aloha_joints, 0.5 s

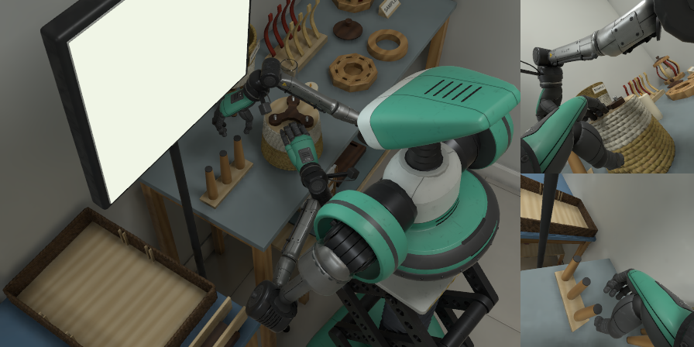R joints 54 -1 -29 81 -149 87 172, 576 41 169, 0 0 -100, 70 72 0, 46, tips 15 17 124, 21 77 125, 4 78 125, -12 78 122, -28 80 110. L joints 28 32 -67 121 138 44 -102, 442 -78 115, 63 -41 -65, -59 28 -75, 78, tips 15 0 124, 21 -93 125, 4 -94 125, -13 -93 122, -28 -95 107. Torso joints 275. Base. Camera -351 832 1506, 45 -43 -78, -72 -69 -4
[0.497, 0.557, -1.175, 2.111, 2.414, 0.770, -1.787, 0.82, 0.015, 0.000, 0.124, 0.021, -0.093, 0.125, 0.004, -0.094, 0.125, -0.013, -0.093, 0.122, -0.028, -0.095, 0.107, 0.947, -0.019, -0.508, 1.418, -2.592, 1.524, 2.997, 0.48, 0.015, 0.017, 0.124, 0.021, 0.077, 0.125, 0.004, 0.078, 0.125, -0.012, 0.078, 0.122, -0.028, 0.080, 0.110, 0.275, 0.000, 0.000, 0.000]

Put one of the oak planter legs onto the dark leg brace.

[0.500, 0.558, -1.177, 2.106, 2.433, 0.773, -1.792, 0.66, 0.015, 0.000, 0.125, 0.021, -0.090, 0.126, 0.004, -0.086, 0.125, -0.013, -0.093, 0.121, -0.028, -0.095, 0.107, 0.874, 0.035, -0.566, 1.418, -2.574, 1.417, 2.997, 0.48, 0.015, 0.016, 0.124, 0.021, 0.076, 0.125, 0.004, 0.077, 0.125, -0.012, 0.078, 0.122, -0.028, 0.081, 0.110, 0.274, 0.000, 0.000, 0.000]
